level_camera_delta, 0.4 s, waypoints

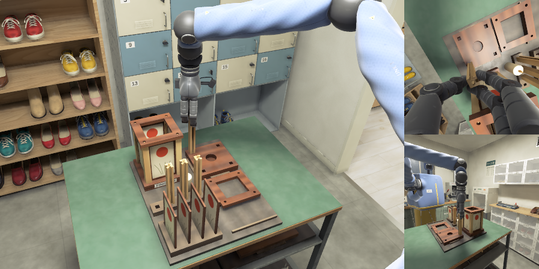R -30 692 995, 0 100 -4, -6 -4 -100, 2, tips 0 -16 176, 15 17 179, -15 0 174. Base. Camera 880, 1 61 79, 100 -2 0

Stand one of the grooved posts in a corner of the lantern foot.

R500502500501498500498t500506498i500486495m500501501 B500500501
